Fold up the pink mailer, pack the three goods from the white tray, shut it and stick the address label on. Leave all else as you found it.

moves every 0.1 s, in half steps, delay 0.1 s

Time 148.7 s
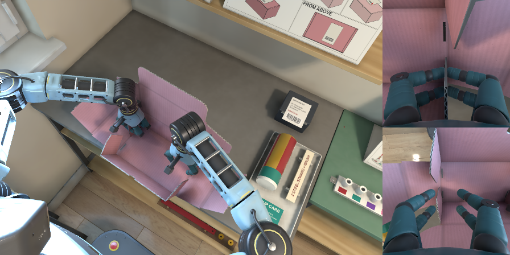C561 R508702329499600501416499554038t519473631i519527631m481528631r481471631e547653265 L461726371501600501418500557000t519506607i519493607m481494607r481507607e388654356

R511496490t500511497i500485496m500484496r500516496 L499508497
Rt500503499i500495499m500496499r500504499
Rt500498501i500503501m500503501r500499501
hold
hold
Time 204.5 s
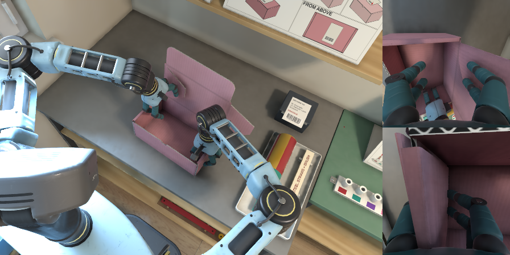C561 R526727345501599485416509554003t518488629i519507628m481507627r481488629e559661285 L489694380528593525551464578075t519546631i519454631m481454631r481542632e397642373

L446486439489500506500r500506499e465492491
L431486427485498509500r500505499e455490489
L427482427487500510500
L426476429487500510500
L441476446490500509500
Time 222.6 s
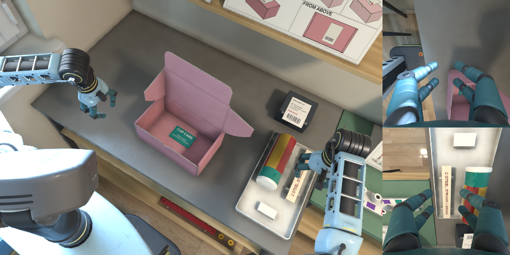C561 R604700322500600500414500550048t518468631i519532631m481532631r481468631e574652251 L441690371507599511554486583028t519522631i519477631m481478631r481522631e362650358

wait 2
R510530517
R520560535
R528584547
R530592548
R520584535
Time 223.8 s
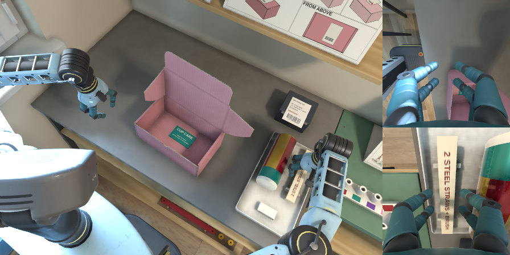C561 R609724331500600500414500550048t518468631i519532631m481532631r481468631e571661264 L441690371507599512554486583028t519522631i519477631m481478631r481522631e362650358

hold
Rt500505500i500495500m500495500r500505500
hold
Rt500505500i500495500m500495500r500505500
Rt500505500i500495500m500495500r500505500
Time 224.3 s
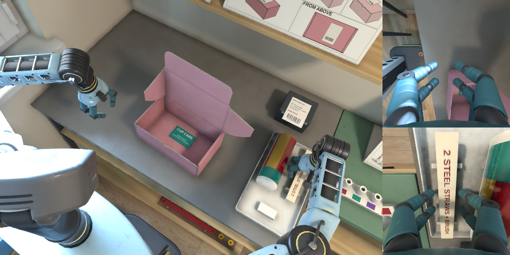C561 R609726331500600500414500550041t518472631i519529631m481529631r481471631e571662264 L441690371507599511554486583028t519522631i519477631m481478631r481522631e362650358

Rt500505500i500494500m500495500r500505500
Rt500506500i500494500m500495500r500505500
Rt500506500i500494500m500495500r500505500
Rt500506500i500494500m500495500r500505500
Rt500501500i500499500m500495500r500505500
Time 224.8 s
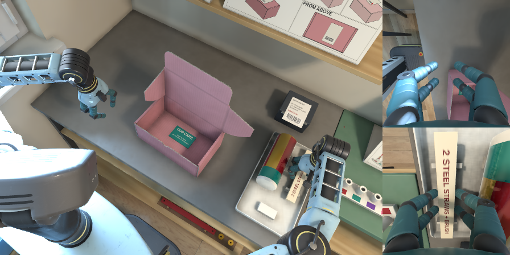C561 R609726331500600500414500550027t518479632i519522632m481523631r481478631e571662264 L441690371507599511554486583028t519522631i519477631m481478631r481522631e362650358

Rt500502499i500497499m500498500r500501500
Rt500506498i500491497m500492498r500507498
Rt500511496i500484494m500486495r500513495
R499498497t500513495i500481493m500482493r500517493
R499488497t500512496m500483494r500516494
R499476497
R498458499
R499444497
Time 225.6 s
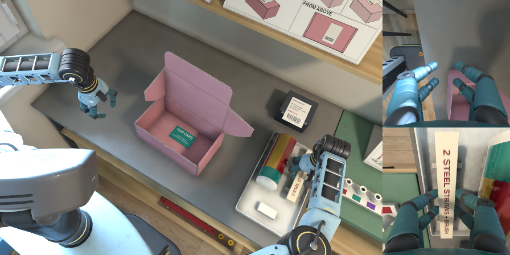C561 R609725331500600500413500550025t518481631i519521631m481521631r481480631e571661264 L441690371507599511554486583028t519522631i519477631m481478631r481522631e362650358

R499430497
R499424497
R498442499
hold
R498486499
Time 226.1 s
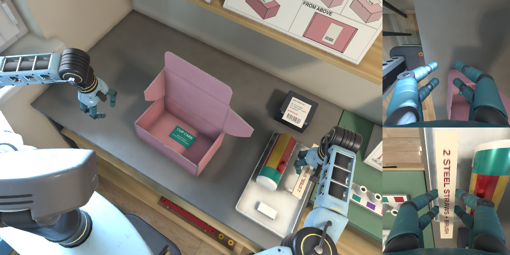C561 R609712331500600501414500550025t518481631i519521631m481521631r481480631e572657263 L441690371507599511554486583028t519522631i519477631m481478631r481522631e362650358

hold
hold
hold
hold
R476482466
R452468434
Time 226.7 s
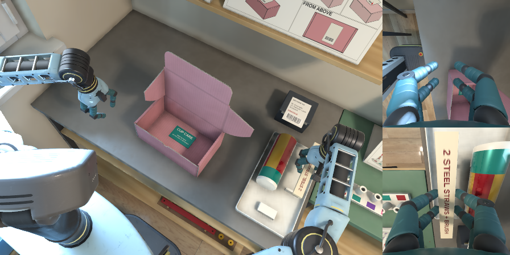C561 R609710331500600500413500550025t518481631i519521631m481521631r481480631e571656263 L441690371507599511554486583028t519522631i519477631m481478631r481522631e362650358

R431456412500498500500
R418454408499494502500
R400460429499484502500
R384470452499474502500
R373476471497466501500
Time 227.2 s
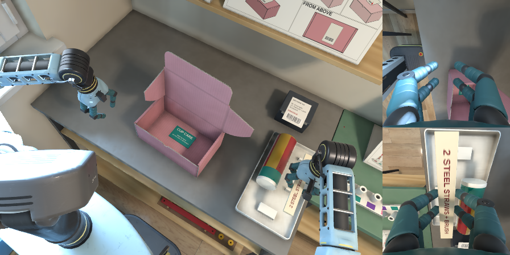C561 R594702315501600501411500546025t518481631i519521631m481521631r481480631e575654242 L441690371507599511554486583028t519522631i519477631m481478631r481522631e362650358

R372480478497464503500e497492471
R387484484497460503500e498490488
R404488489498456504500
R425492498498454504500
R437494504498452506500
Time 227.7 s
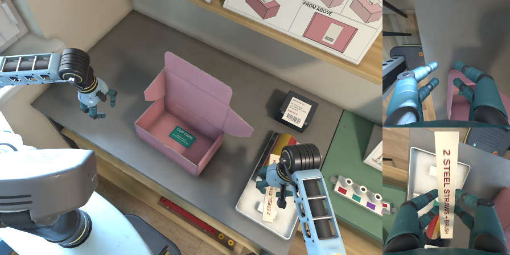C561 R571699312501600500402501520025t518481631i519521631m481521631r481480631e575653236 L441690371507599511554486583028t519522631i519477631m481478631r481522631e362650358

R446494505498452506500
R449494506497452503500
R449494506499452502500
R449494508498452504500
R440496524498452506500
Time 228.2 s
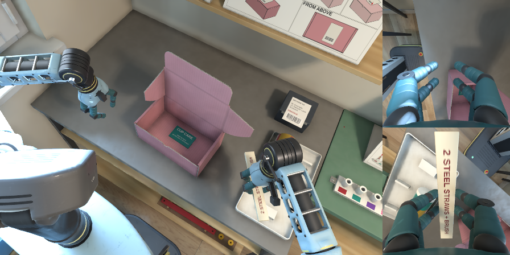C561 R560698313499600499401499486025t518481631i519521631m481521631r481480631e575653239 L441690371507599511554486583028t519522631i519477631m481478631r481522631e362650358

R432498541494452508500
R426500555493454512500
R424500561491454511500e488494597
R424498561493454512500e482490597
R422498560493454512500
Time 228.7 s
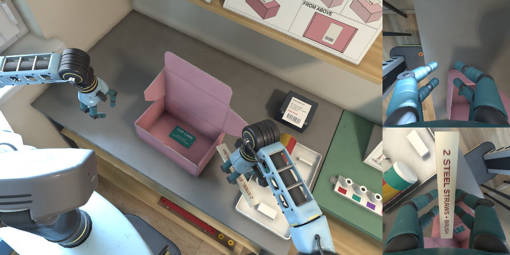C561 R545698322494600492412491454025t518481631i519521631m481521631r481480631e574652253 L441690371507599511554486583028t519522631i519477631m481478631r481522631e362650358

R419498561493456512500
R415498566494460513500
R408500571495464511500
R401500577497466512500
R398500580497468512500
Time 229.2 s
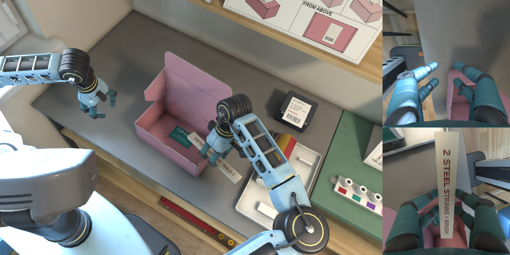C561 R528698336489598484430481431025t518481631i519521631m481521631r481480631e567651273 L441690371507599512554486583028t519522631i519477631m481478631r481522631e362650358

R396500579498472510500
R394504579499480508500
R396514575502488505500
R409538563503494503500t500511497i500482494m500483493
R429566548
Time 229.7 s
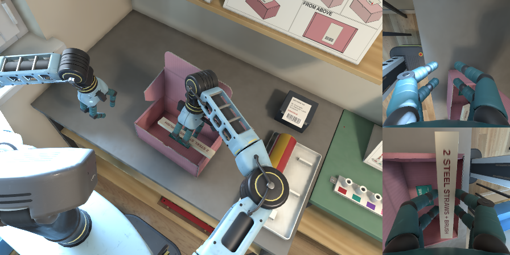C561 R506699352486597479444475421025t518481631i519521631m481521631r481480631e550652294 L441690371507599511554486583028t519522631i519477631m481478631r481522631e362650358

R457594529
R479614513
R494612504
R498602499
R501580498
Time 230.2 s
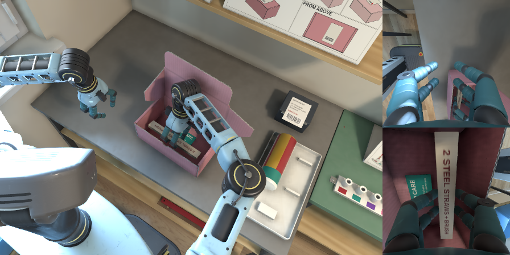C561 R498719358486597479445475420025t518480631i519521631m481521631r481480631e541660301 L441690371507599511554486583028t519522631i519477631m481478631r481522631e362650358

R502558496
R502534496
hold
hold
hold
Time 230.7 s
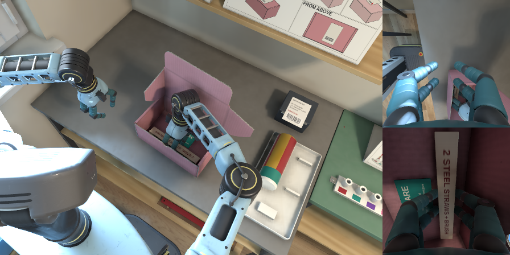C561 R498729358486597480445476420025t518480631i519521631m481521631r481480631e541666301 L441690371507599511554486583028t519522631i519477631m481478631r481522631e362650358

Rt500508498i500487496m500487496r500512497
Rt500503499i500495499m500496499r500504499
Rt500499500i500501500m500501500r500499500
Rt500497500i500503500m500503500r500497500
Rt500494500i500504500m500504500r500495500
Rt500492500i500504499m500505500r500493500
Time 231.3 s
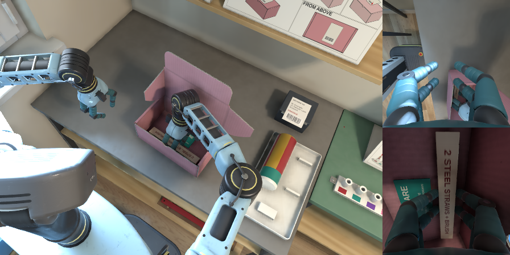C561 R498729358486597480445476420029t518479631i519524632m481524631r481479631e541666301 L441690371507599511554486583028t519522631i519477631m481478631r481522631e362650358

Rt500492500m500503500r500493500
Rt500493501i500501500m500501500r500493501
R501496498t500494501r500494501
R501474498r500494501
R501446498
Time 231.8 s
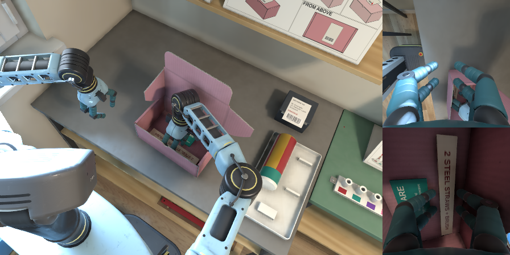C561 R499728358486597480444476420039t518472631i519527631m481527631r481472631e541665301 L441690371507599511554486583028t519522631i519477631m481478631r481522631e362650358

R501416498t500501500r500501500
R503396497t500503500r500503500
R509388493r500504500
R522388485t500495500i500507500m500507500r500495500
R539406471501508498500t500482500i500519500m500519500r500482500
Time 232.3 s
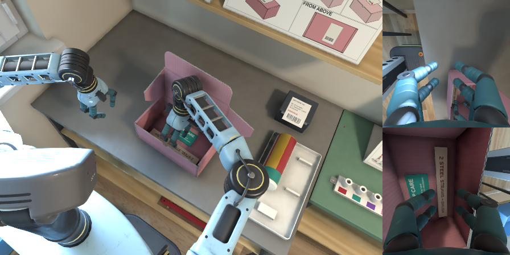C561 R499710358486597481444476420039t518472631i519527631m481527631r481472631e542658300 L441690371508599511554486583028t519522631i519477631m481478631r481522631e362650358

R558430456502516494500t500473500i500528500m500528500r500473500
R571456448506528492500
R578476446507536488500
R579488449508542486500
R578492451508544486500
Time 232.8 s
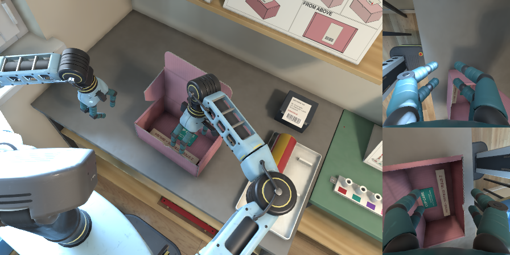C561 R512698349488598487431483429093t518445631i519554632m481554631r481446632e554651291 L441690371508599511554486583028t519522631i519477631m481478631r481522631e362650358

R578494451508544486500
R578494451508544486500
R578494451508544486500
R578494451508546486500
R578496451507546488500
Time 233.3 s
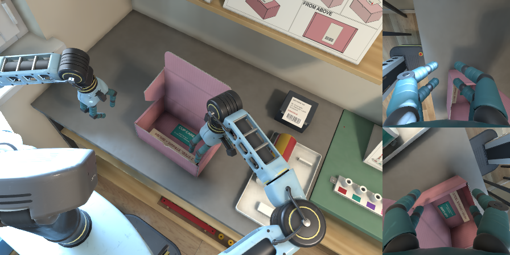C561 R528697340496600497411495454095t518445631i519555631m481555631r481445631e565650276 L441690371508599511554486583028t519522631i519477631m481478631r481522631e362650358

R575496452506546492500
R575498452502546494500
R573498451501548498500
R574500454498548499500
R574500454498548499500
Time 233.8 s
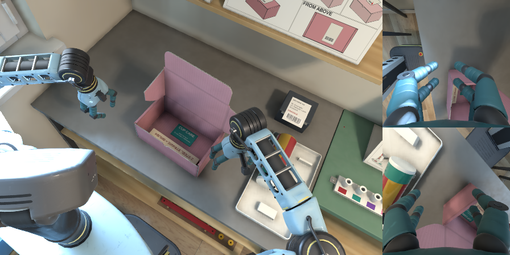C561 R544697331500600501401500486095t518445631i519555631m481555631r481445631e572650261 L441690371508599511554486583028t519522631i519477631m481478631r481522631e362650358

R574500454498548499500
R573498453500548500500
R575498458500546500500e506500446
R576498470500546500500e503496458
R586500502498544499500
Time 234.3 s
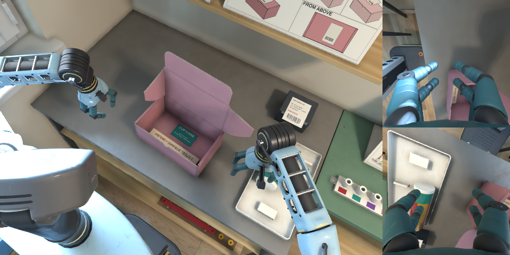C561 R560697322500600500402499520095t518445631i519555631m481555631r481445631e574651248 L441690371507599511554486583028t519522631i519477631m481478631r481522631e362650358

R598500536498542499500
R605498560498538499500
R601498568501536498500
R573498549501526498500
R537500525502514496500
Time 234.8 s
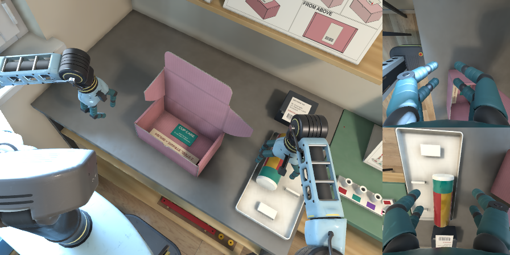C561 R580696331498600499412499547095t518445631i519555631m481555631r481445631e574650254 L441690371507599512554486583028t519522631i519477631m481478631r481522631e362650358

R512500507
hold
hold
hold
R509530519
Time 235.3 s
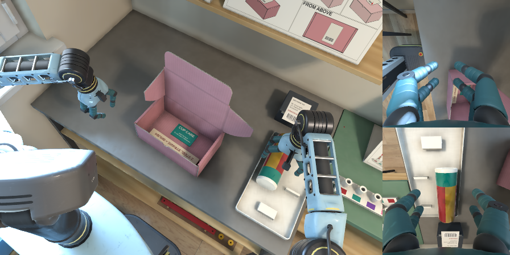C561 R583697333500600500414500551095t518445631i519555631m481555631r481445631e573650257 L441690371507599512554486583028t519522631i519477631m481478631r481522631e362650358

R520560535
R529584549
R531590550
R521582537
R509572519
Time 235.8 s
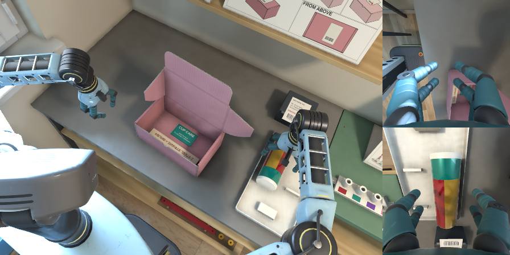C561 R588710341499600499414500551095t518445631i519555631m481555631r481445631e571654265 L441690371507599511554486583028t519522631i519477631m481478631r481522631e362650358

R502566505
R500560500
R501542498
hold
hold
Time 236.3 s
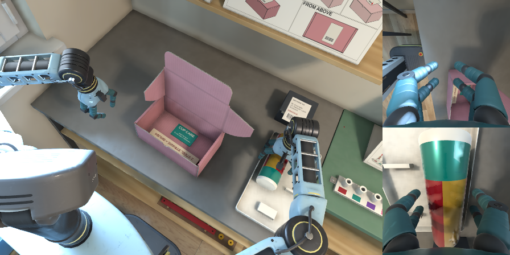C561 R588722343500600500414500550095t518445631i519555631m481555631r481445631e569659269 L441690371507599511554486583028t519522631i519477631m481478631r481522631e362650358

R499502497t500504500i500496500m500495500r500504500
hold
Rt500504500r500504500
Rt500504500i500496500m500495500r500504500
Rt500504500i500496500m500495500r500504500
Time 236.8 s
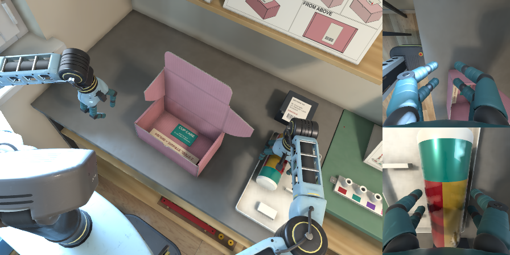C561 R588723343500600500414500550087t518449631i519552631m481551631r481449631e569660269 L441690371507599511554486583028t519522631i519477631m481478631r481522631e362650358

Rt500504500i500496500m500495500r500504500
Rt500504500i500496500m500495500r500504500
Rt500504500i500496500m500495500r500504500
Rt500504500i500496500m500495500r500504500
Rt500504500i500496500m500495500r500504500
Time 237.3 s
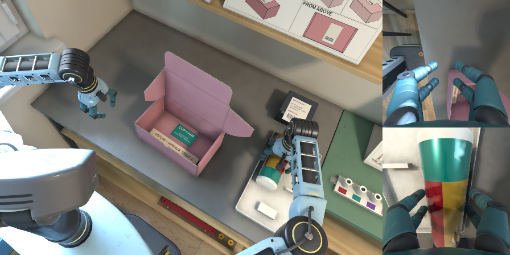C561 R588723343500600500414500550076t518455631i519547631m481544631r481454631e569660269 L441690371507599511554486583028t519522631i519477631m481478631r481522631e362650358

Rt500504500i500496500m500495500r500504500
Rt500504500i500496500m500499500r500504500
Rt500499500i500496500r500505500
Rt500499500i500496500r500499500
Rt500504500i500494500m500493500r500506500
Rt500514499i500481498m500479498r500520498
Rt500523497i500468494m500467494r500533494
Rt500524496i500465492m500465492r500536492
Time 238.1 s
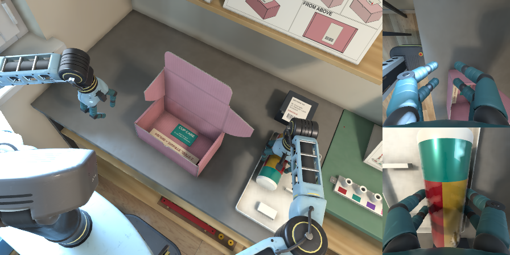C561 R588723343500600500414500550065t518459631i519540631m481540631r481459631e569660269 L441690371507599511554486583028t519522631i519477631m481478631r481522631e362650358

R499496497
R498488499m500465491
R498476499
R498458499
R499442497
R499426497
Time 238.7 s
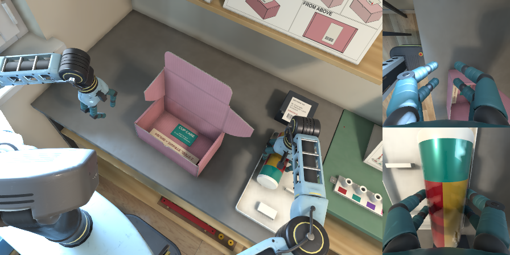C561 R589719343500600500414500551064t518460631i519540631m481540631r481460631e570659268 L441690371507599511554486583028t519522631i519477631m481478631r481522631e362650358

R499420497
R499438497
hold
hold
hold
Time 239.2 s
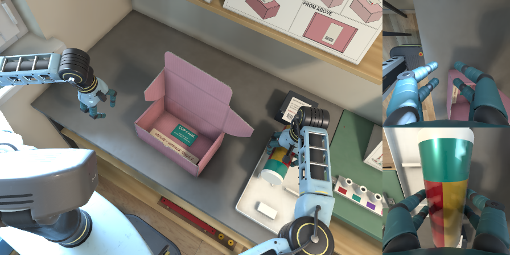C561 R589707343500600500414500550064t518460631i519540631m481540631r481460631e570654268 L441690371507599511554486583028t519522631i519477631m481478631r481522631e362650358

hold
R478474464
R459452432
R446436407500498500500e525472402
R440434398500492500500
